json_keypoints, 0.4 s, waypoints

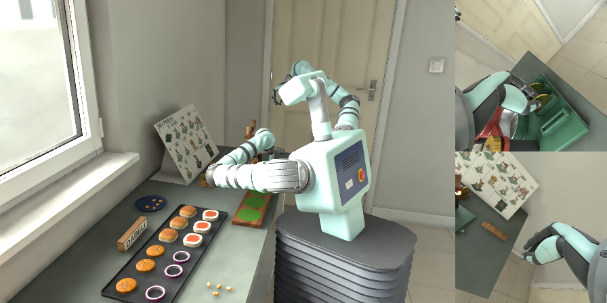R 554 -414 1089, 0 1 -100, 96 26 0, 5, tips 12 31 105, 18 48 105, 3 48 105. L 424 -166 857, 3 -6 -100, -43 90 -7, 0, tips 13 -31 104, 18 -43 105, 4 -44 105. Base. Camera -438 1160 1531, 60 -71 -36, -76 -65 1
{"right": {"points": [553.8, -415.1, 1209.1, 542.1, -417.7, 1089.0, 566.0, -411.2, 1089.1], "thumb": [12.2, 30.6, 104.7], "index": [17.9, 47.9, 105.4], "middle": [3.5, 48.0, 105.3]}, "left": {"points": [420.0, -158.9, 976.4, 419.4, -156.9, 856.0, 428.0, -175.1, 857.4], "thumb": [13.2, -30.6, 104.2], "index": [18.4, -43.3, 105.4], "middle": [3.8, -43.6, 105.2]}, "base": [0.0, 0.0, 0.000]}

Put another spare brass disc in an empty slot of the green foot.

{"right": {"points": [554.7, -414.8, 1209.3, 542.9, -417.5, 1089.3, 567.0, -410.7, 1089.4], "thumb": [12.4, 30.3, 104.8], "index": [18.2, 48.4, 105.6], "middle": [3.5, 48.6, 105.0]}, "left": {"points": [421.0, -158.7, 976.7, 416.4, -150.0, 855.8, 431.5, -182.1, 858.1], "thumb": [13.1, -23.3, 104.3], "index": [18.6, -53.5, 105.4], "middle": [3.7, -52.9, 105.3]}, "base": [0.0, -0.2, -0.001]}
